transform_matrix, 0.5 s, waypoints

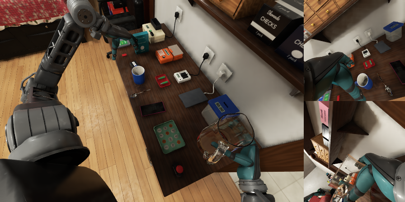R 462 24 260, -13 99 0, 99 13 0, 96, tips 13 -9 123, 20 105 124, 3 102 125, -14 104 121. L 346 533 277, 0 0 -100, -100 0 0, 96, tips 15 12 123, 21 -106 124, 4 -106 125, -13 -107 122. Base. Camera 195 56 679, 26 42 -87, 85 -53 0
right matrix: 0.001 0.991 -0.135 0.462 0.003 0.135 0.991 0.024 1.000 -0.002 -0.003 0.260; gripper: 0.096; thumb: 0.013 -0.009 0.123; index: 0.020 0.105 0.124; middle: 0.003 0.102 0.125; ring: -0.014 0.104 0.121
left matrix: -0.001 -1.000 -0.001 0.346 -1.000 0.001 0.000 0.533 0.000 0.001 -1.000 0.277; gripper: 0.096; thumb: 0.015 0.012 0.123; index: 0.021 -0.106 0.124; middle: 0.004 -0.106 0.125; ring: -0.013 -0.107 0.122
base: 0.000 0.000 0.000

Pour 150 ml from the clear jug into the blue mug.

right matrix: -0.003 0.991 -0.131 0.463 0.011 0.131 0.991 0.024 1.000 0.002 -0.011 0.262; gripper: 0.084; thumb: 0.019 0.022 0.126; index: 0.020 0.089 0.128; middle: 0.004 0.089 0.126; ring: -0.012 0.094 0.123
left matrix: -0.001 -1.000 0.000 0.347 -1.000 0.001 0.000 0.533 0.000 0.000 -1.000 0.278
